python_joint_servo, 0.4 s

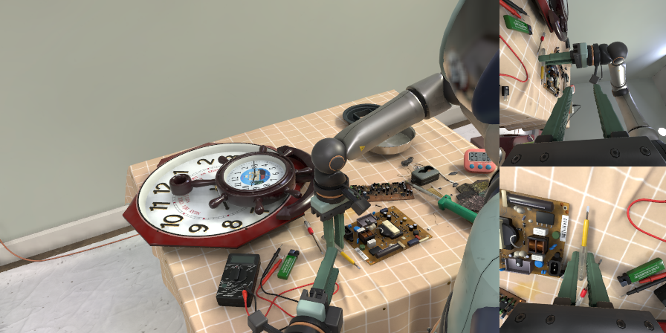R joints 89 69 -108 113 -97 74 -101, 379 -320 532, -1 0 -100, 56 83 0, 12. L joints 50 28 -88 111 20 5 -58, 326 -153 651, 8 -100 0, 0 1 100, 37. Torso joints 24. Camera 115 408 1247, 44 -72 -53, -89 -44 -14
right.servo_j([1.561, 1.201, -1.877, 1.969, -1.694, 1.285, -1.756])
right.gripper.move(0.012)
left.servo_j([0.879, 0.494, -1.539, 1.930, 0.347, 0.079, -1.020])
left.gripper.move(0.037)
torso.move(0.024)

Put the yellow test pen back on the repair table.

right.gripper.move(0.027)
